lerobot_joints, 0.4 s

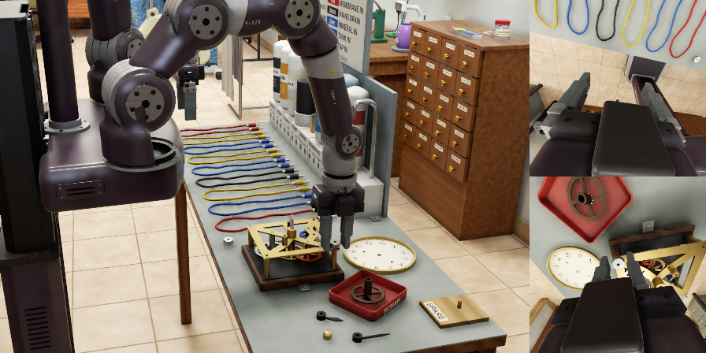R joints -5 41 35 86 0 18 97, 441 -155 84, -1 0 -100, -100 4 1, 32. L joints 43 -6 42 121 0 23 -44, 238 355 235, 0 -1 -100, -1 -100 1, 94. Torso joints 785. Base. Camera -47 -1241 711, 27 88 -38, 96 -29 1
{"right_j1.pos": -5.0, "right_j2.pos": 40.7, "right_j3.pos": 34.9, "right_j4.pos": 86.3, "right_j5.pos": 0.2, "right_j6.pos": 18.4, "right_j7.pos": 97.0, "right_grip.pos": 34, "left_j1.pos": 43.3, "left_j2.pos": -5.7, "left_j3.pos": 41.7, "left_j4.pos": 120.8, "left_j5.pos": 0.2, "left_j6.pos": 23.5, "left_j7.pos": -44.0, "left_grip.pos": 100, "t1.pos": 785.0, "forward.pos": 0.0, "left.pos": 0.0, "turn_left.pos": 0.0}

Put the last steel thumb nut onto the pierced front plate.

{"right_j1.pos": -6.4, "right_j2.pos": 35.2, "right_j3.pos": 34.7, "right_j4.pos": 90.4, "right_j5.pos": 0.0, "right_j6.pos": 20.0, "right_j7.pos": 95.6, "right_grip.pos": 34, "left_j1.pos": 43.5, "left_j2.pos": -5.8, "left_j3.pos": 41.8, "left_j4.pos": 120.9, "left_j5.pos": 0.3, "left_j6.pos": 23.4, "left_j7.pos": -44.2, "left_grip.pos": 100, "t1.pos": 785.0, "forward.pos": 0.0, "left.pos": 0.2, "turn_left.pos": 0.0}
